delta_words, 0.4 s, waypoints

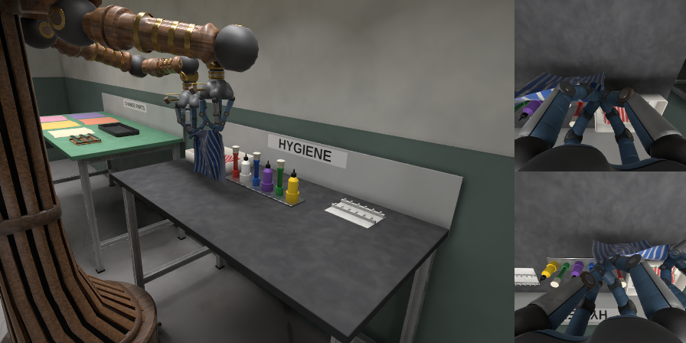R -149 244 1219, 0 100 0, 2 0 100, 0, tips 0 0 179, 16 4 174, 3 10 169, -8 9 183. L -279 297 1353, 0 100 0, -100 0 2, 0, tips 0 4 175, 12 -1 170, 0 -14 171, -14 -4 176. Base. Camera 529, 1 33 94, 100 -2 0

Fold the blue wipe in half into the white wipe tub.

R right 2 down 1 near 2 tipaway 0t500532477i468495476m497481486r551491459 L right 2 near 2 tipaway 0t500477482i481501486m500523484r536504472 B500502500
